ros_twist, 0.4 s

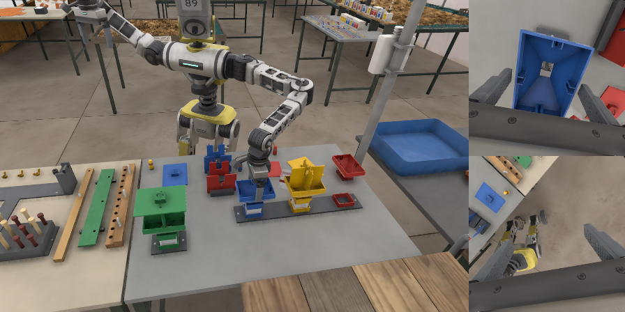R 301 -300 1317, 0 0 -100, 0 -100 0, 110. L 444 430 945, 0 0 -100, -85 -53 0, 104. Base. Camera 1152 621 1651, -74 -29 -61, -38 92 3

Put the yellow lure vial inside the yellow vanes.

right_twist: {linear: {x: 0.000, y: 0.000, z: 0.000}, angular: {x: 0.00, y: 0.00, z: 0.00}}
right_gripper: {position: 0.110}
left_twist: {linear: {x: -0.015, y: -0.109, z: 0.085}, angular: {x: 0.00, y: 0.00, z: 0.07}}
left_gripper: {position: 0.104}
cmd_vel: {linear: {x: 0.000, y: 0.000}, angular: {z: 0.000}}
